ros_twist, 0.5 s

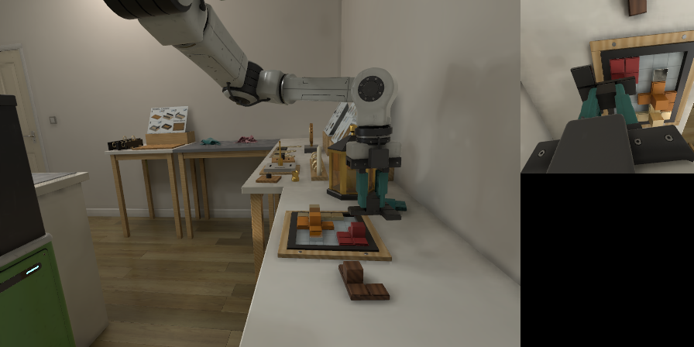R 668 198 102, 1 0 -100, -99 -10 -1, 26. Base. Camera 544 -391 296, -18 96 -22, 98 17 -5

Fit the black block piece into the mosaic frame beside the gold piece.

twist: {linear: {x: -0.093, y: 0.177, z: -0.025}, angular: {x: 0.01, y: 0.01, z: -0.16}}
gripper: {position: 0.000}
cmd_vel: {linear: {x: 0.000, y: 0.000}, angular: {z: 0.000}}
